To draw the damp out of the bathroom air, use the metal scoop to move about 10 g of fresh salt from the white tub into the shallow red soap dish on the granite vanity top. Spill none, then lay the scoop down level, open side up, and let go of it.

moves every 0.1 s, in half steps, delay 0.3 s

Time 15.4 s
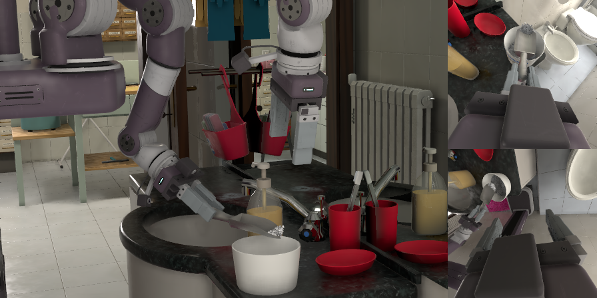C510 R527556538493596526528528408094e494445540 L496600605571557457449500414022e473502620

L500506500492500486500
L502502506
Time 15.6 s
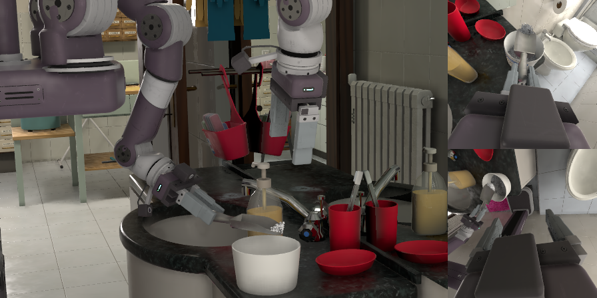C510 R527556538493596526528528408094e494445540 L497602605575549455448500414022e472509620

L504500510498500498500
L496498498
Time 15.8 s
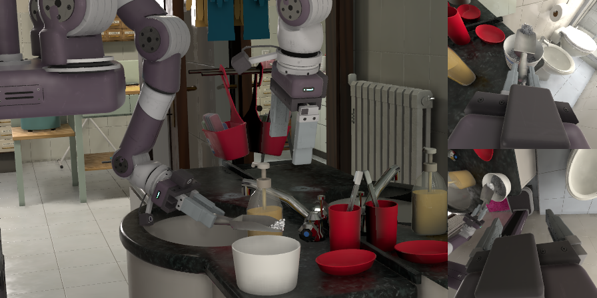C510 R527556538493596526528528408094e494445540 L497603605578542453448500414022e470514621

L488498486498500498500
L492498492
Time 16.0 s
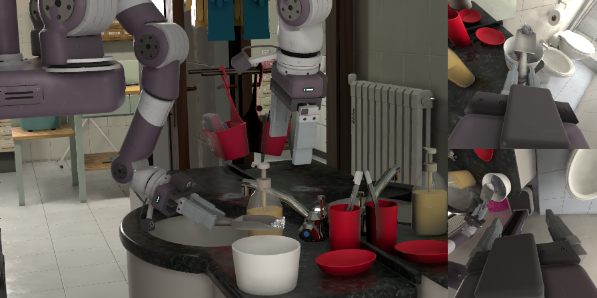C510 R527556538493596527528528408094e494445540 L497603605579539452448500414022e470517622

L500498504
L502496508
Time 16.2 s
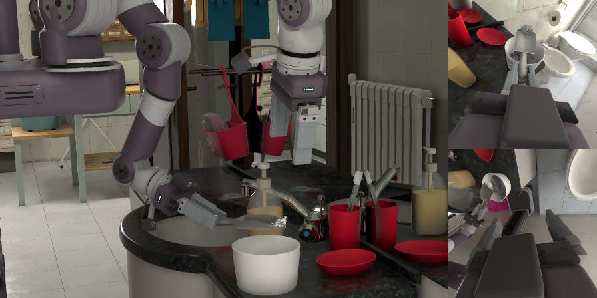C510 R527556539492596526528528408094e494445540 L498603605579538452448500414022e470517622

hold
hold
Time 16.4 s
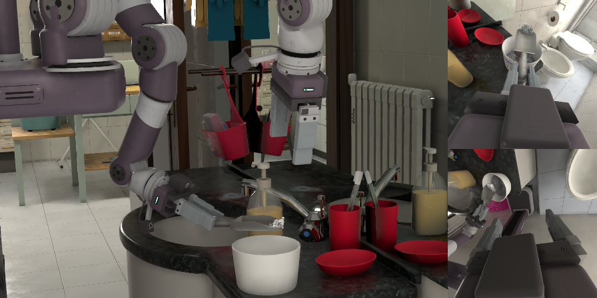C510 R527556538492596527528528408094e494445540 L497603604579538452449499414022e469517620

hold
L512496502498494496500
